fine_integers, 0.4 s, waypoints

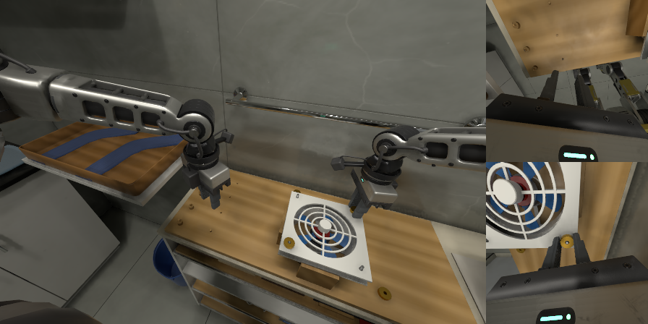R 509 -147 917, -1 0 -100, 98 21 -1, 23. L 369 208 969, 0 0 -100, -43 -90 0, 32. Base. Camera 120 30 1327, 73 27 -63, 35 -94 0
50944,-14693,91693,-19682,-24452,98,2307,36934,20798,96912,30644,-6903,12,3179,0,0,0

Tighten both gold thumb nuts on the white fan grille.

51016,-14783,92318,-19801,-24362,83,3806,40801,17342,95845,30851,-4609,675,3679,-24,7,-2
